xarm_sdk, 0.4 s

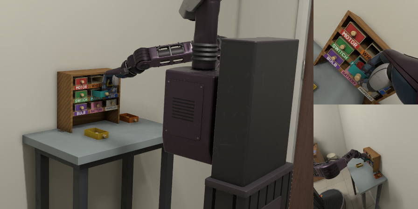R 597 -211 997, 30 4 -95, 95 7 31, 2, tips 11 30 104, 20 46 105, 5 45 105, -8 36 47, -18 35 43. Base. Camera -572 975 1297, 61 -77 -20, -78 -63 5
arm.set_servo_cartesian([596.6, -211.3, 996.6, 162.1, -1.0, 94.5])
arm.set_gripper_position(25)
arm.move_thumb(11.5, 30.3, 104.2)
arm.move_index(19.8, 45.9, 105.3)
arm.move_middle(4.9, 44.5, 104.8)
arm.move_ring(-8.4, 35.8, 47.3)
arm.move_little(-18.1, 34.6, 43.0)
base.move(0.0, 0.0, 0.0)

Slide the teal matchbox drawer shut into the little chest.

arm.set_servo_cartesian([577.5, -203.4, 1012.0, 155.8, 0.1, 90.0])
arm.set_gripper_position(127)
arm.move_thumb(12.5, 26.7, 104.2)
arm.move_index(19.8, 51.9, 105.3)
arm.move_middle(4.9, 51.1, 104.9)
arm.move_ring(-8.3, 34.3, 53.8)
arm.move_little(-18.2, 33.6, 47.1)
base.move(0.0, 0.2, 0.0)
